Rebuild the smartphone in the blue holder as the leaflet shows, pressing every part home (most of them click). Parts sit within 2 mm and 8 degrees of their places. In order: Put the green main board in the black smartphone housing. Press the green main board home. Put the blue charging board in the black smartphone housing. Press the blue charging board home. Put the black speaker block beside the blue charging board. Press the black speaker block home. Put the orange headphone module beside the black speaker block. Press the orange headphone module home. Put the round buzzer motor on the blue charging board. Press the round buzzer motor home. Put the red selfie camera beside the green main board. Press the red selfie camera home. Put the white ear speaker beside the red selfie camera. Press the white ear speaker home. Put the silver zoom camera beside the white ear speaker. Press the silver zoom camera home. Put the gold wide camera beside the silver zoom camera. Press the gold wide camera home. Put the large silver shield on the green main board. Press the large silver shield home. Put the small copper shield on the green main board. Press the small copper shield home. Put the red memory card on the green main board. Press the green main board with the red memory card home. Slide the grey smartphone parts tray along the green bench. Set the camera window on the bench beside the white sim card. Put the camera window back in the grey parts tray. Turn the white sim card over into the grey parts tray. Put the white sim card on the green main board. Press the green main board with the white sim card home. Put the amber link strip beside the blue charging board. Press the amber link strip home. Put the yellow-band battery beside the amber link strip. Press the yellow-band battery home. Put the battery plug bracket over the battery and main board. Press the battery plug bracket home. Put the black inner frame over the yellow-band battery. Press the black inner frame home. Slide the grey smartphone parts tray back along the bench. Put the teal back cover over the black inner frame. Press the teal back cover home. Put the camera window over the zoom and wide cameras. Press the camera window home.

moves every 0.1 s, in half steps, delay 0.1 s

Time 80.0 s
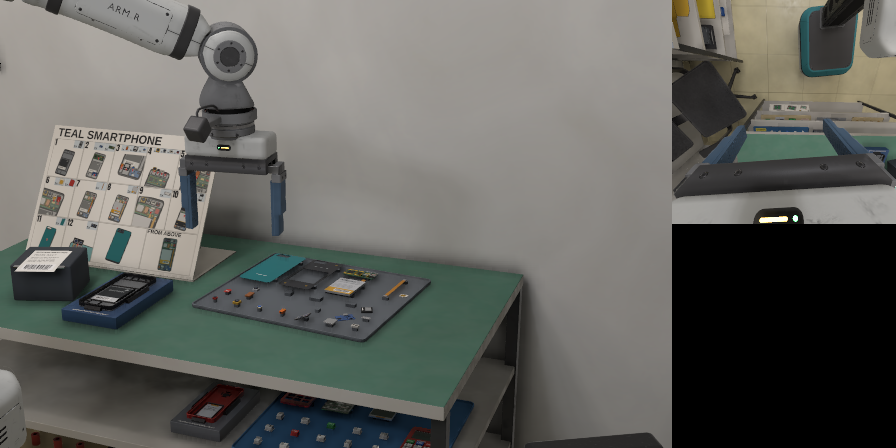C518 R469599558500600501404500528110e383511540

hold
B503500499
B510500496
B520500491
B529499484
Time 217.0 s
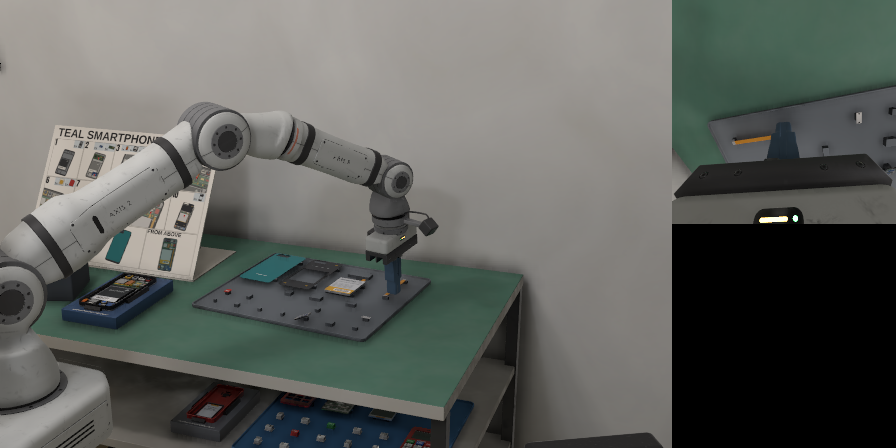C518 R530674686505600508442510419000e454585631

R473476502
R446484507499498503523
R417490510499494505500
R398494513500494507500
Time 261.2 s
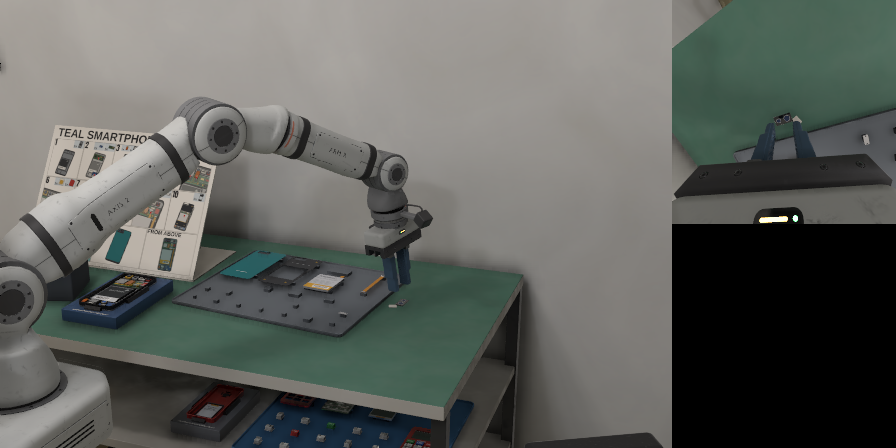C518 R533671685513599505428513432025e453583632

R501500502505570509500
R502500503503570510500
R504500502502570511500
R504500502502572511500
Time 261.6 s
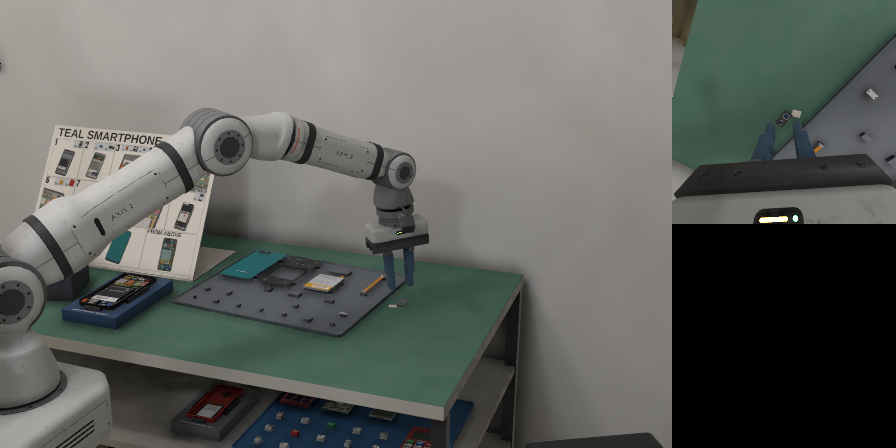C518 R534671686506600503401507485025e456589633

R502500503501570509500
R504500502500566507500
R503504501500560507500
R501506502500544504500
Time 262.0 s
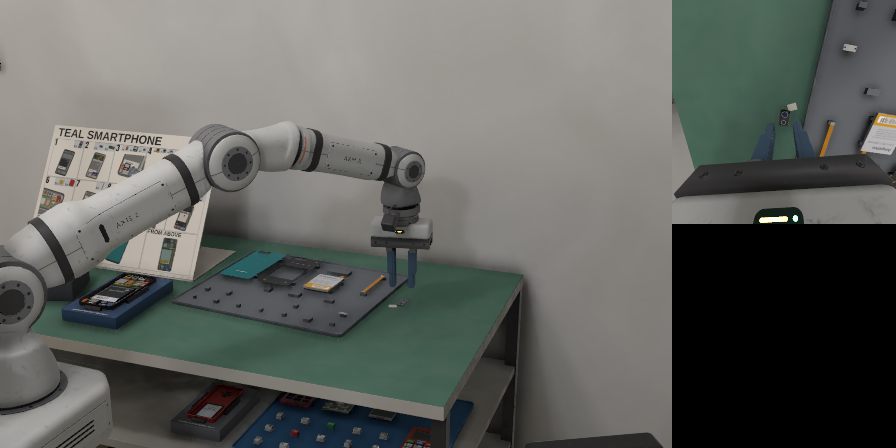C518 R534671687502600501404501529025e458595634

R501506502499526503500
R500510500498512501500
R500514500500504500500
R500510500
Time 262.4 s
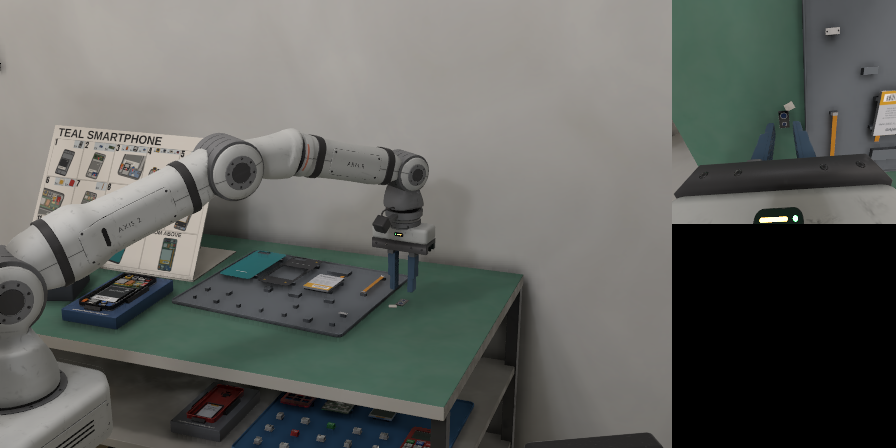C518 R534674687500600500411500546025e459599635

hold
hold
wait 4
R500508500
R500518500
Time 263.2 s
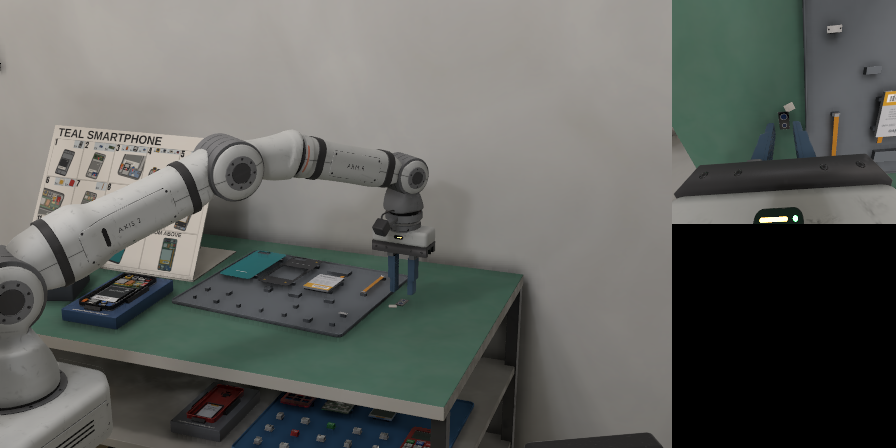C518 R534674687500600501411500546025e459599635

R500524500
R500524500
R499518498
R499510498
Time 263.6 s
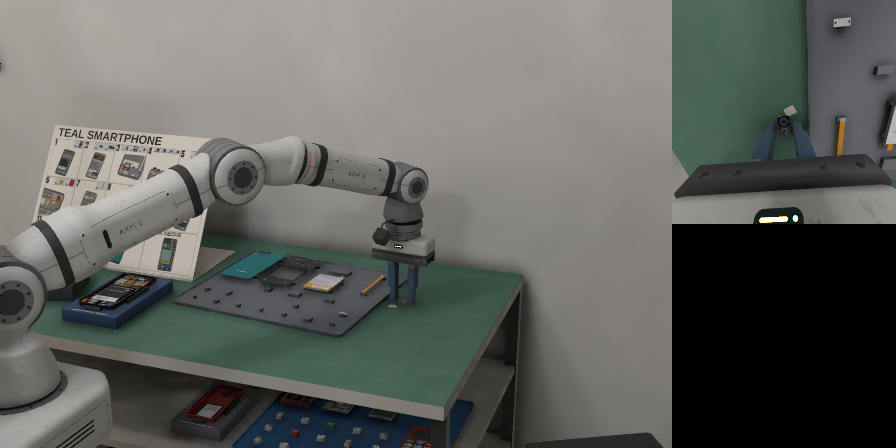C518 R534680687500600500411500546025e459601635

R500502500
hold
R500502500500500500491
hold
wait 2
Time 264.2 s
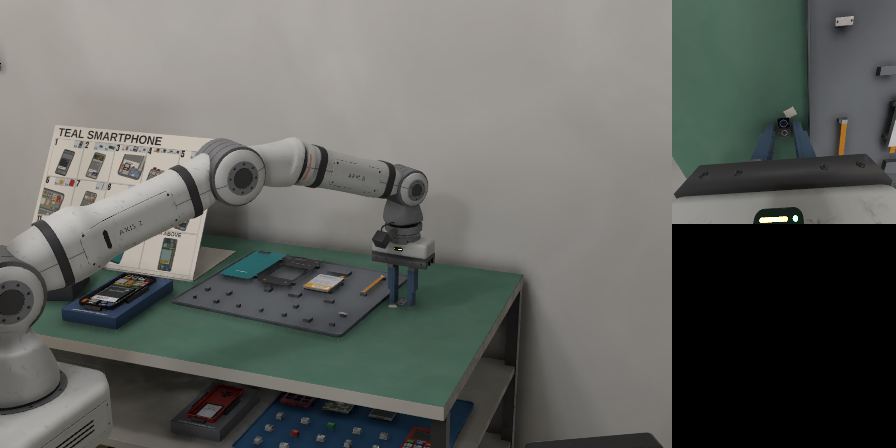C518 R534680687500600501411500546019e459601635

hold
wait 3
R500492500
R500480500
R500468500
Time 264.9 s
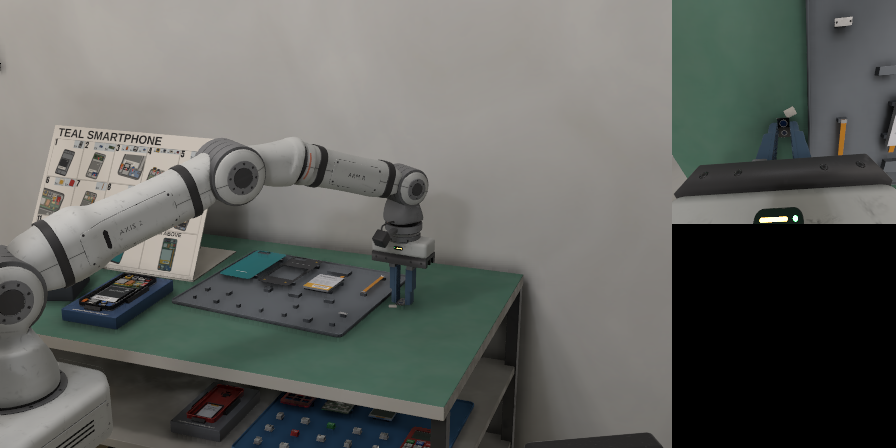C518 R534678687500600501411500546017e459600635

R499466498500506500500
R500472493500526500500
R500480488500546500500
R499490482500562500500
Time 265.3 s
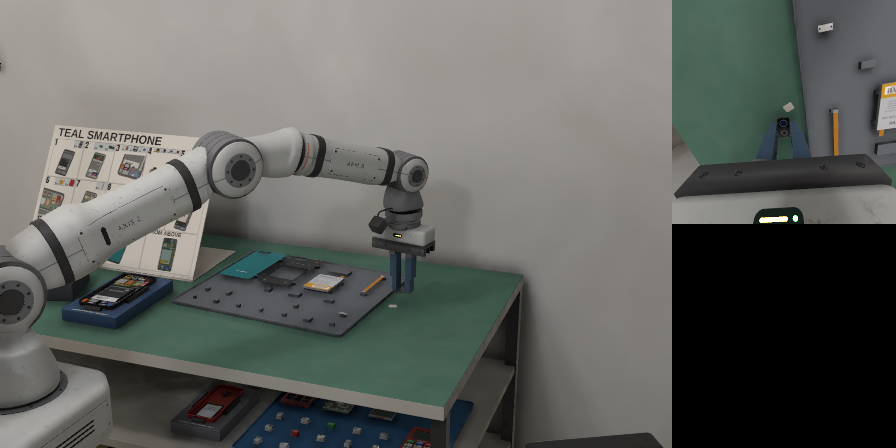C518 R534672685500600501421500561017e459596634

R497496480500570500500
R500496481500572500500
R500498481500574500500
R497500480500574500500
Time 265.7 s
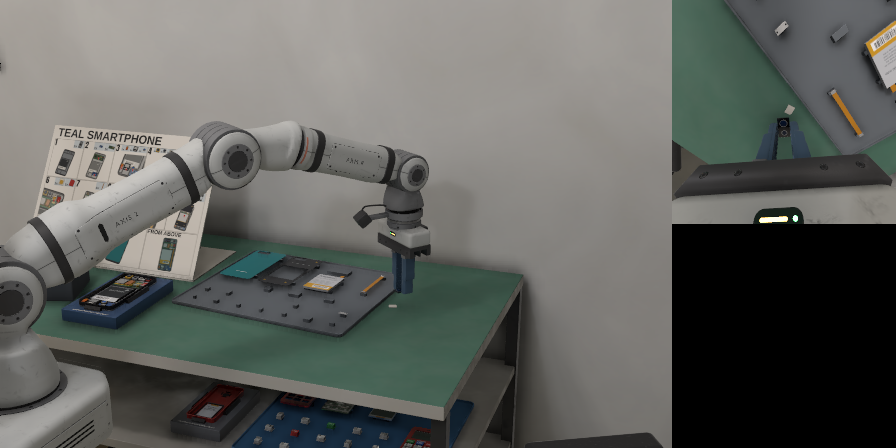C518 R534672681500600500464500593017e458592631

R497500480500572500500
R499502482500568500500
R500504484500560500500
R500508488500544500500
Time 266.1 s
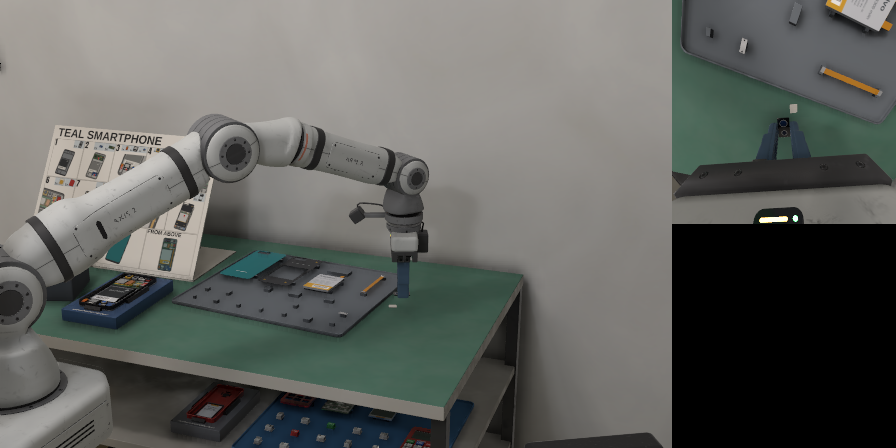C518 R534672677500600500514500599017e458589629

R500514493500526500500
R501518497
R499514498500502500500
R500508500
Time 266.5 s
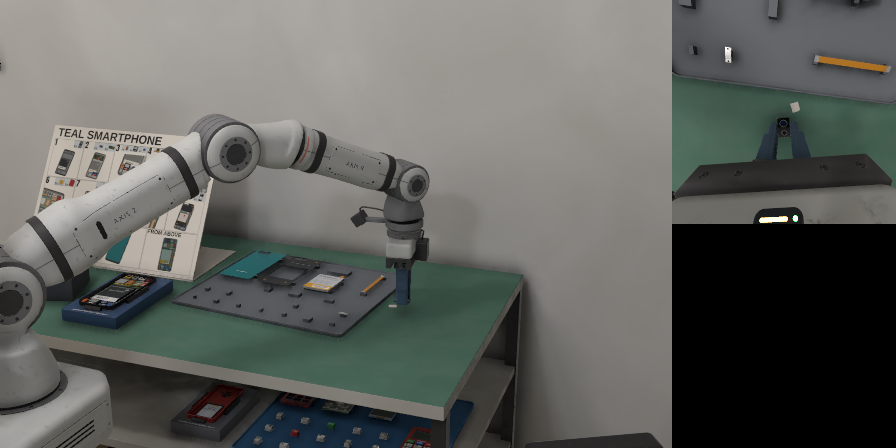C518 R534675676500600500525500597017e458589629

R500502500
hold
hold
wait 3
R498510501
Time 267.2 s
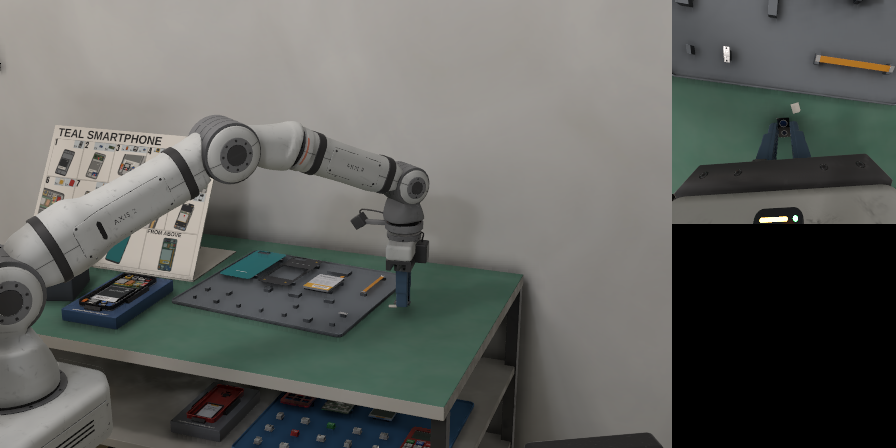C518 R534676676500600500525500597017e458590629

R498518501
R499520498
R499512498
R500506500
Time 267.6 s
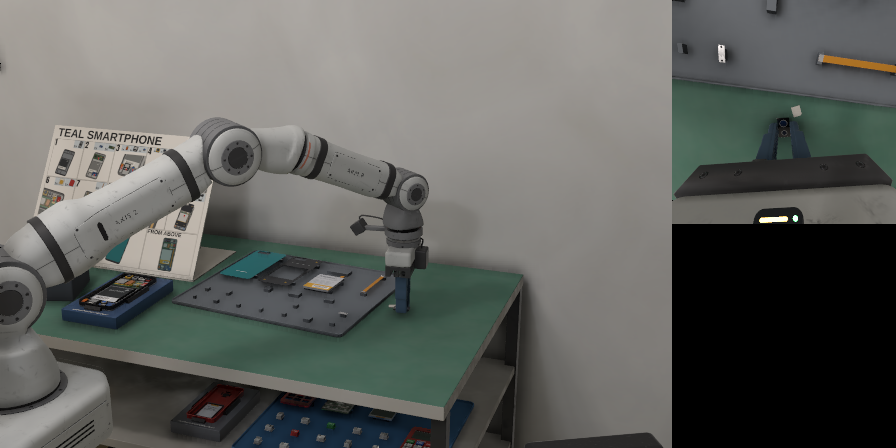C518 R534679676500600500525500597017e459591630

hold
hold
hold
R500500500501502502505
hold
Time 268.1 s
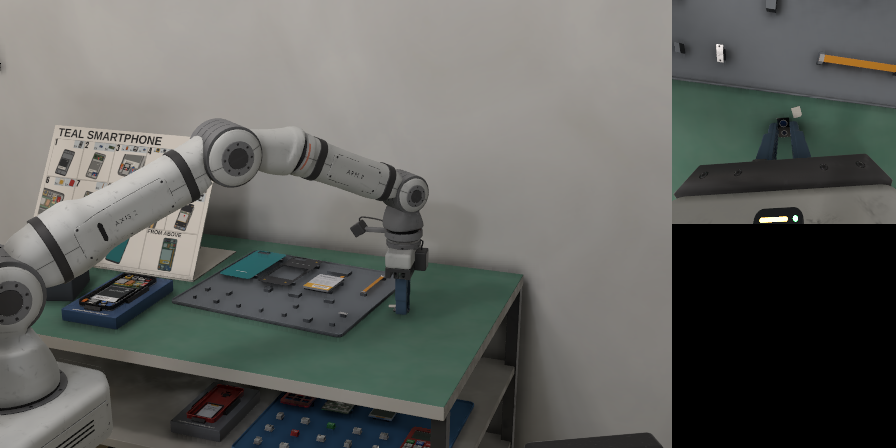C518 R534680677499600501526500597017e459592630

R499500498500500500500
hold
R500496500
R502494499
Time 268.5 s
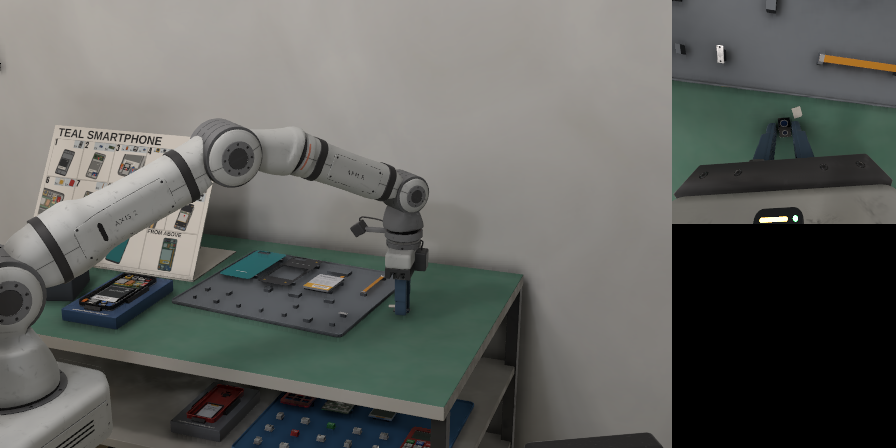C518 R534680676499600501526500597022e459591630

R500494500
R500496500
hold
hold
R500486500
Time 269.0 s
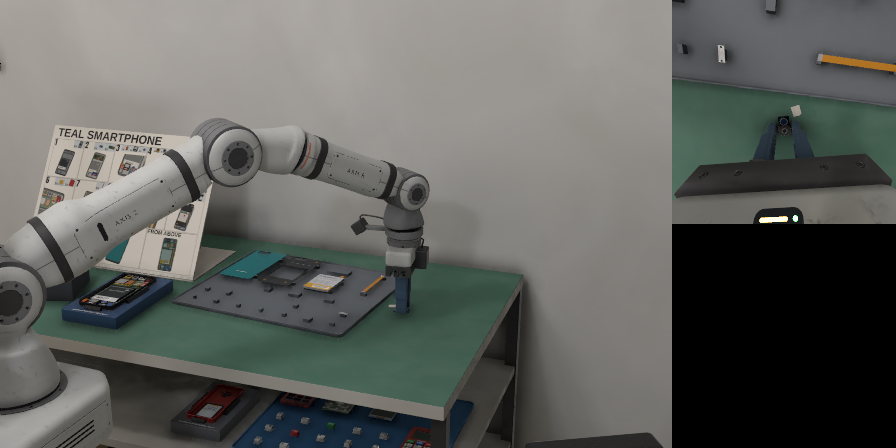C518 R534679676499600501526500597022e459591629

R500472500500498500500
R497468502501492495500
R494472509503482489504
R489480516504466479500
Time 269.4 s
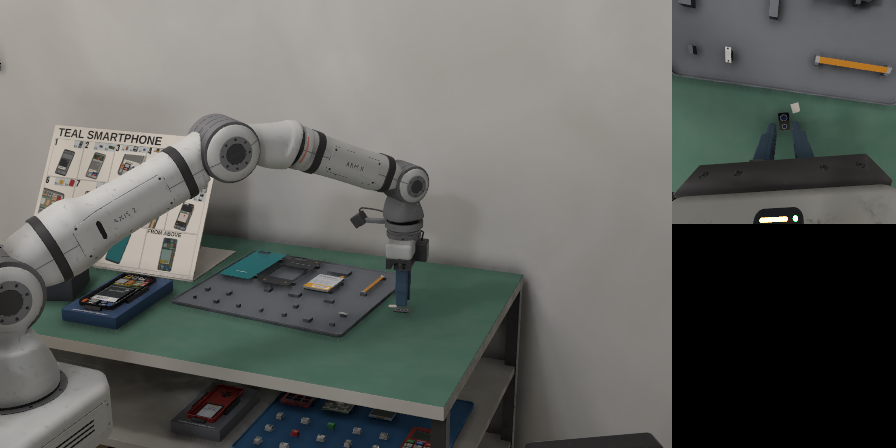C518 R534674677501600501523499597022e458588629

R486490520503452470500
R485496521499450468500
R486500520498454471500
R490504515498468478500
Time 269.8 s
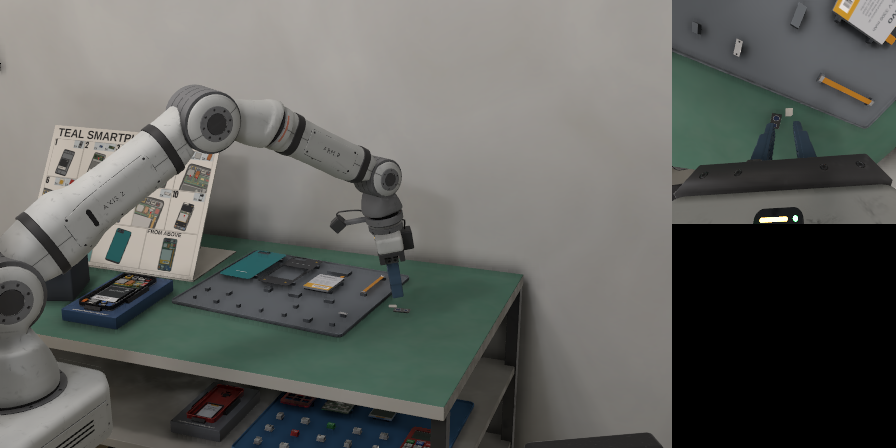C518 R531672681519598505492496600026e450576629

R494508509499480487500
R498512504499490494500
R500514500
R502510499
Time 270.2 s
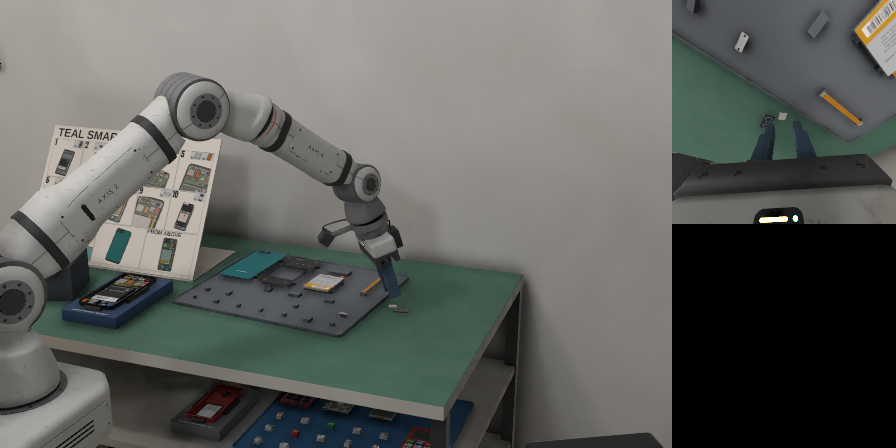C518 R529674683529595509474499597026e447573630

hold
hold
R499498498
hold
hold
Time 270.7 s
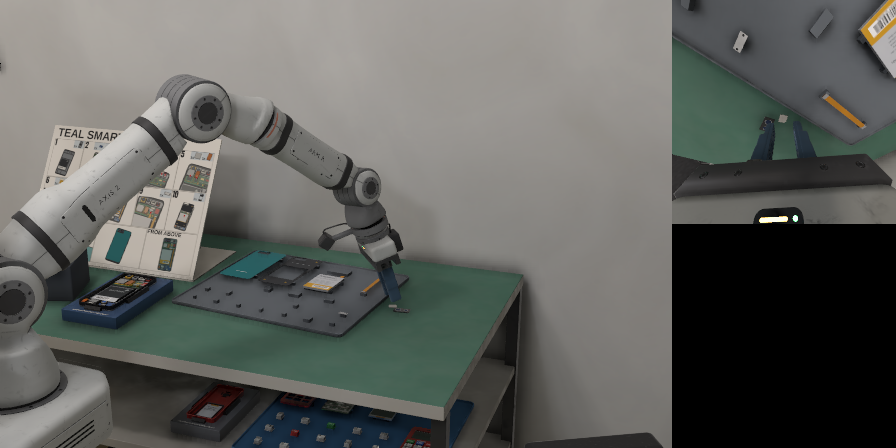C518 R529675683529595509474499597026e447573630

hold
R500502500500500500493
R499506498
hold
R500502500500500500493
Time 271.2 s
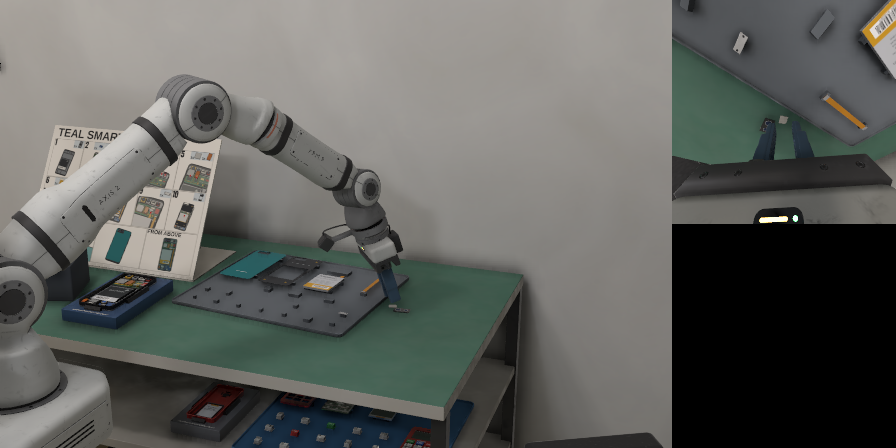C518 R529676683529595508474499597019e447573630

R500508500500500500493
R500516500500500500494
R500514500500500500496
R498510501500500500497
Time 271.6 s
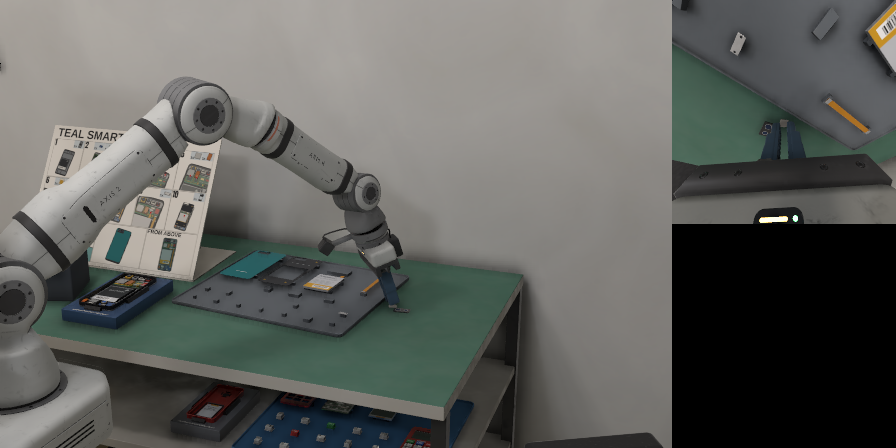C518 R530678683529595508474499597005e448574630

R497506499500500500497
R499506498
hold
R500502500500502500500
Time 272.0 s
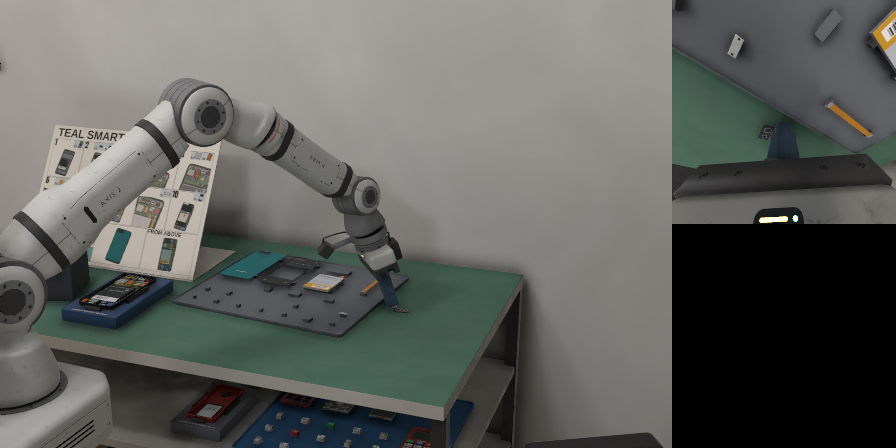C518 R529679683530595508474499597000e448575631

R500502500500514500500
R501502497500528500500
R501502497500534500500
R501502497500536500500
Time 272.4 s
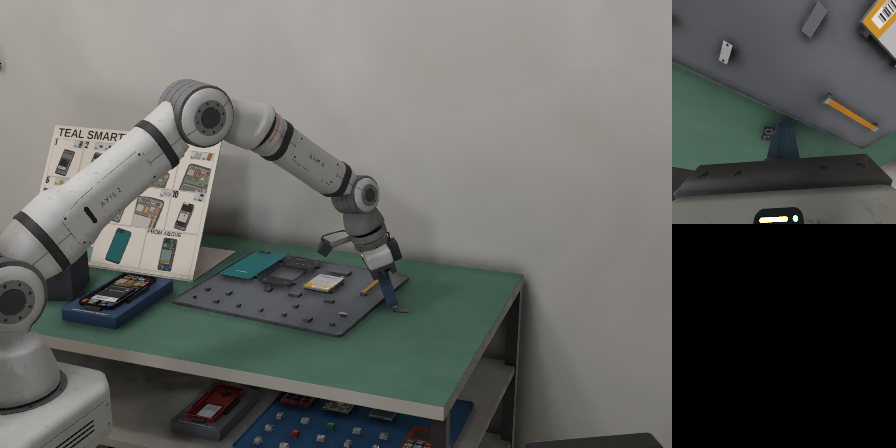C518 R529679682530595504488499599000e448576631

R502502499500536500500
R502502499500534500500
R499502498500534500500
R499502498500534500500
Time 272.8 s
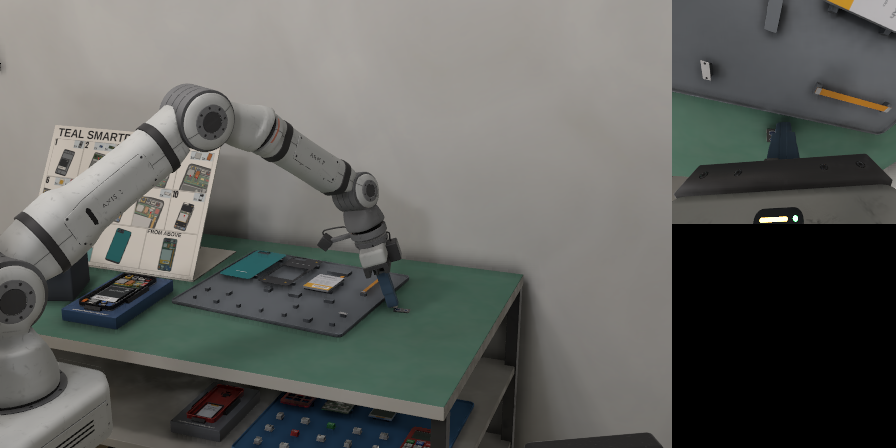C518 R529679682530595495517499599000e448578634

R501502497500536500500
R501502497500536500500
R501502497500534500500
R499502498500534500500
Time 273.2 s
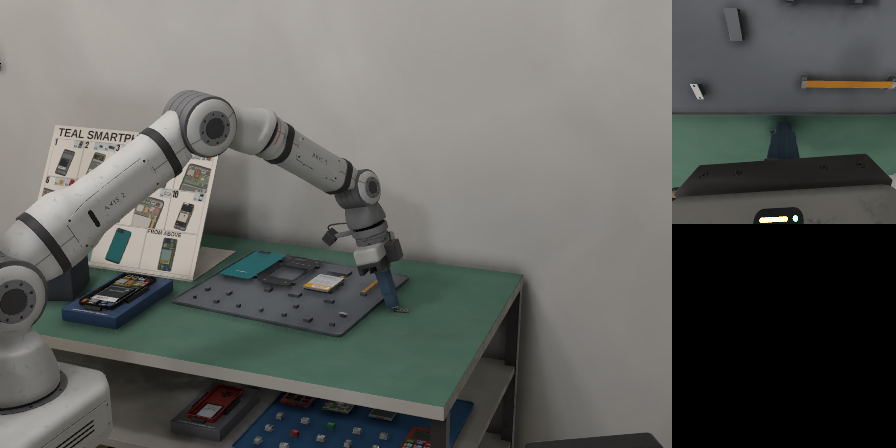C518 R529679681528595488542500591000e449582636

R499500498500536500500
R499500498500536500500
R501502497500534500500
R501500497500532500500
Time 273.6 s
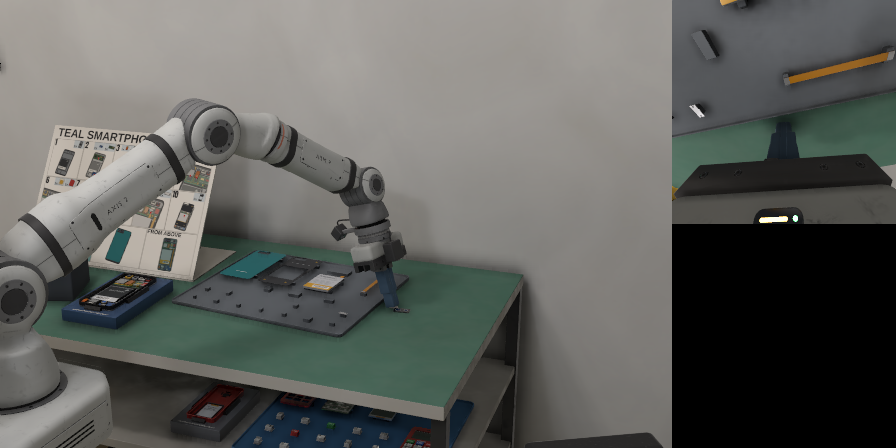C518 R529679681524595481562500578000e449585638

R499500498500520500500
hold
R500498500
R500494500
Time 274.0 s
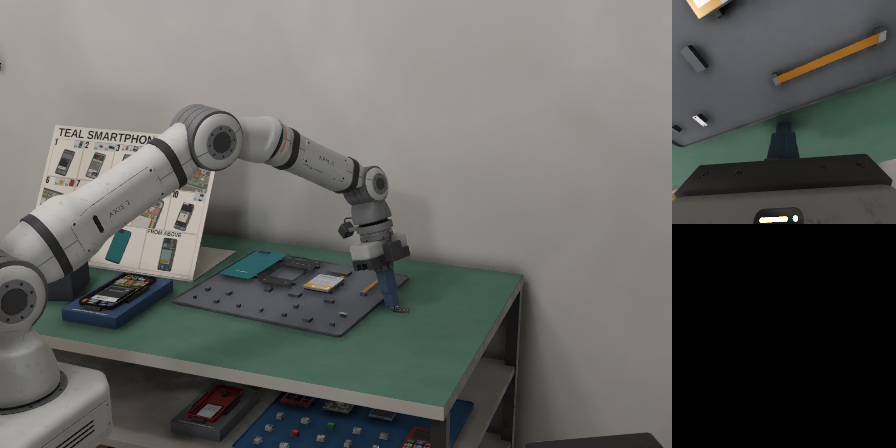C518 R529679680522595479571500571000e450587639

R500490500
R500488500
R500492500
hold
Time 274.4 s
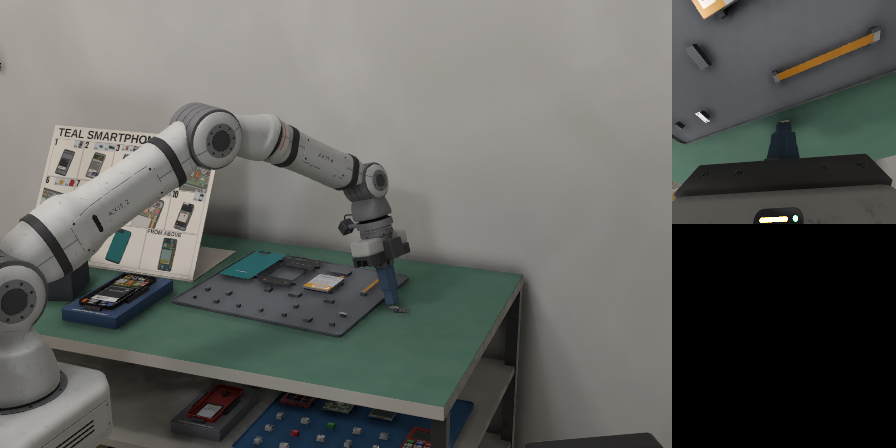C518 R529677681522595479571500571000e450586638

hold
R499484498
R501470497500502500520
R504470495501514502500
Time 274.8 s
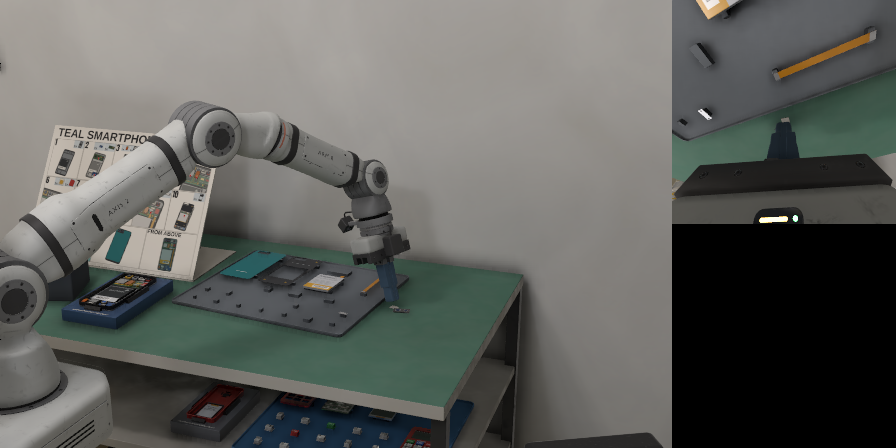C518 R529674680522595479571500570000e449585638

R508482493505528504500
R508492493505530504500
R505500492504526502500
R504508495501516502500
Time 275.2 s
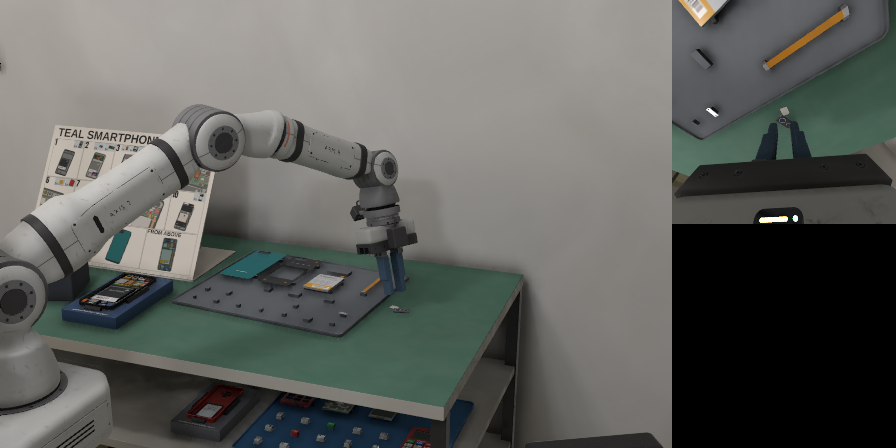C518 R530672679515596478582500557020e451587637

R502512496
hold
hold
R500500500
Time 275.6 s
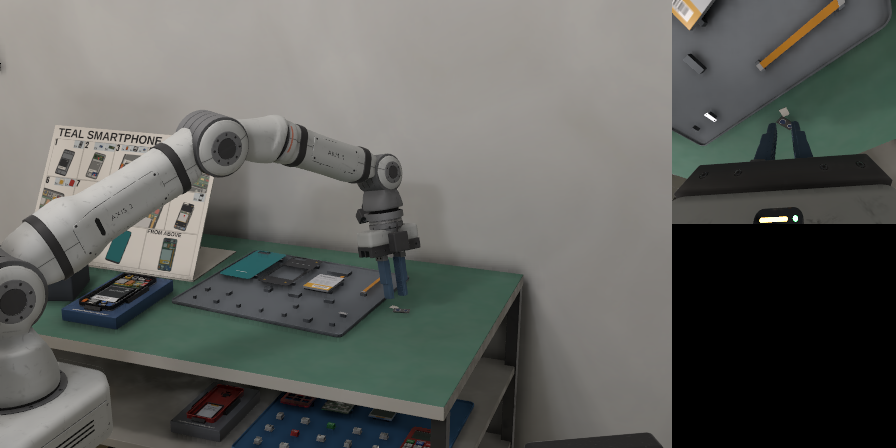C518 R531673678514596477585500553020e453589637

hold
hold
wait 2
R498500501502488499493
R498502504502476499500
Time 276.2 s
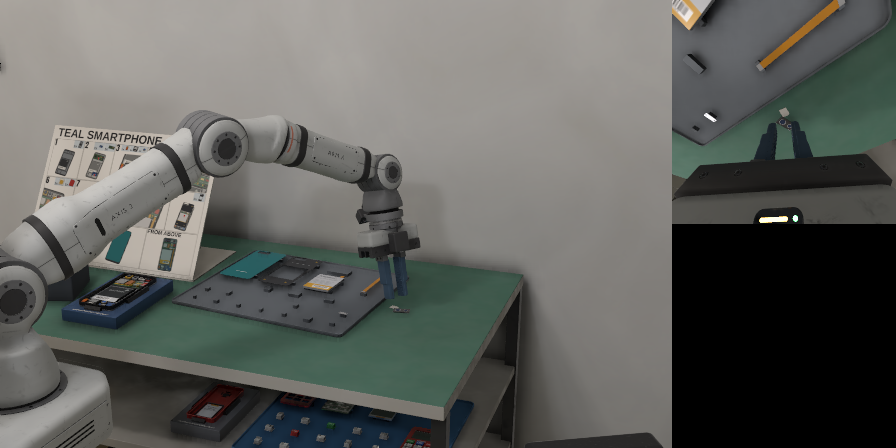C518 R531674679515597478583500556020e452588637

R497502507499460498500
R498504508498446497494
R497502507498442497500
R497502507498450497497
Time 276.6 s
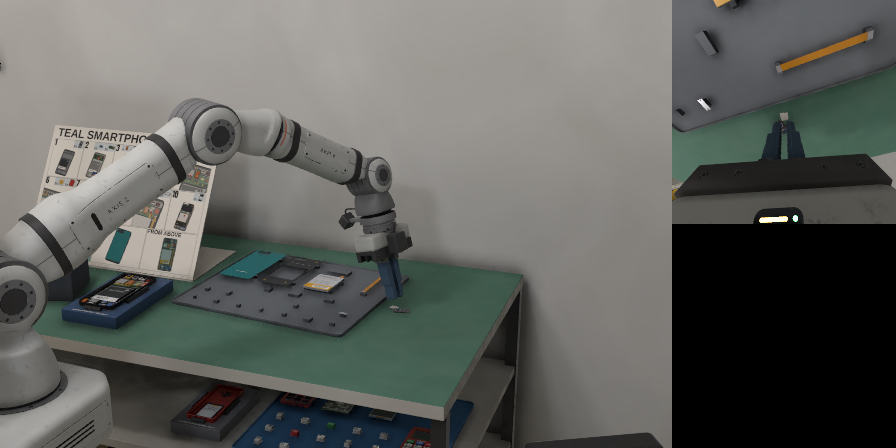C518 R530675680522596483562499578007e450584636

R499502505498464497500
R498502504496478498500
R498500501499490498500
R500500500500496500500
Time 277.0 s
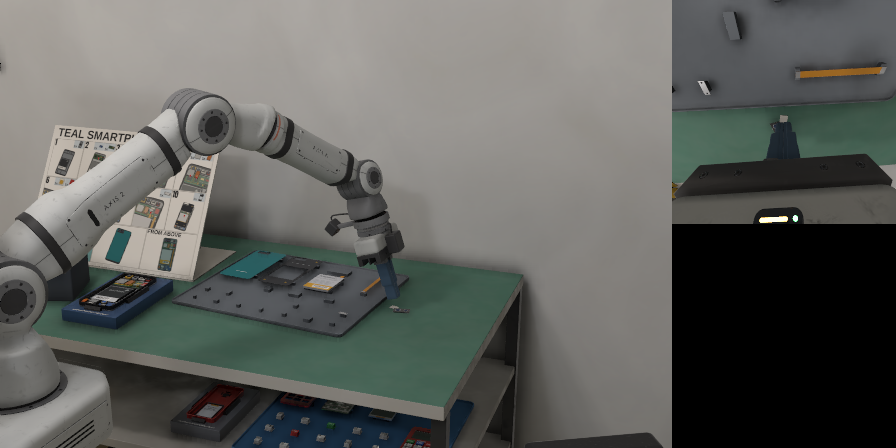C518 R530675681528595488541500591000e448580635

hold
hold
hold
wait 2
R500510500
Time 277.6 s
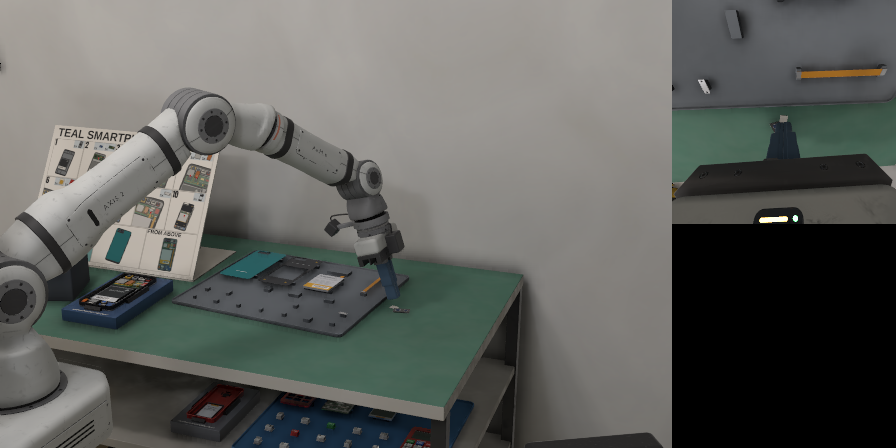C518 R530675681528595488541500591000e448580635

R500518500
R500518500
R500512500
R497508499
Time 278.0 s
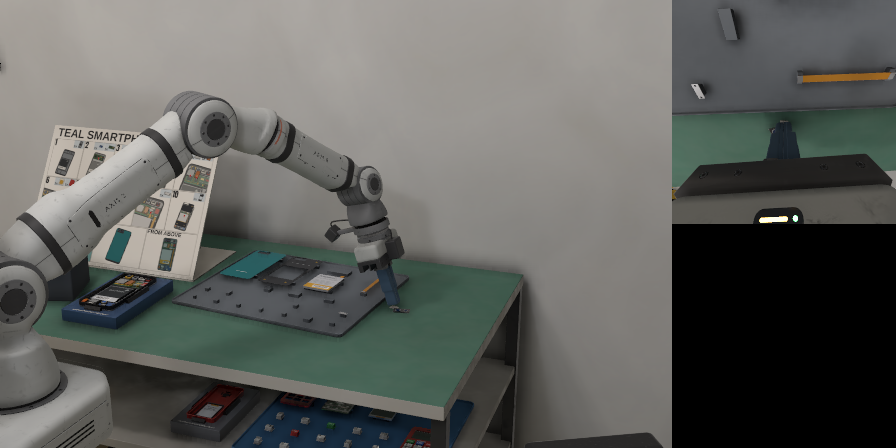C518 R530679681528595488541500591000e449581636

R498506501
R499502503500486500500
R501502502500472500500
R501502502500466500500
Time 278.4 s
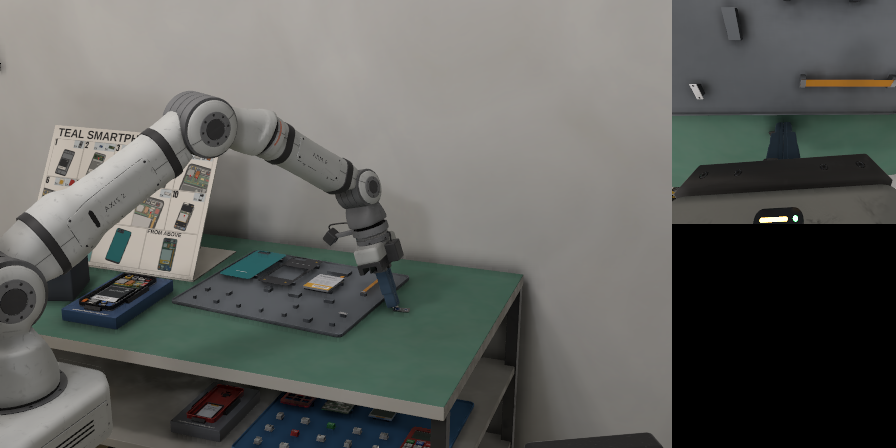C518 R530679681529595490531500595000e448580635

R498502501500466500500
R498500501500466500500
R498500501500468500500
R501500502500480500500
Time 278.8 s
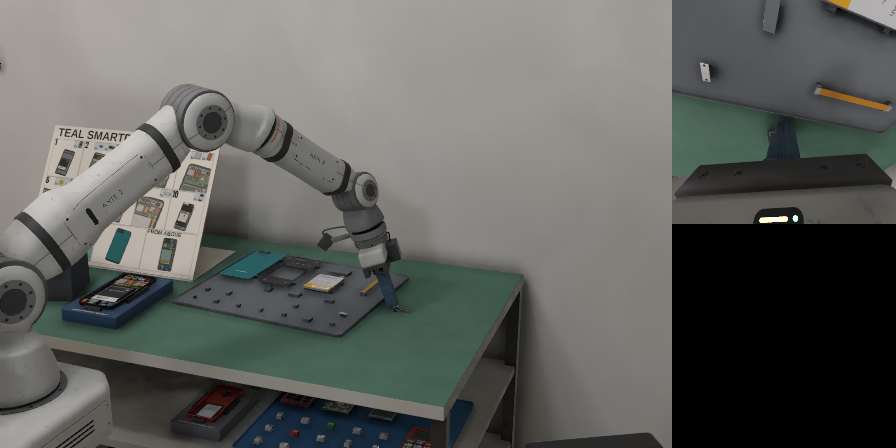C518 R530679682531595498507500600000e448577633

hold
R500496500
R500492500
R500486500
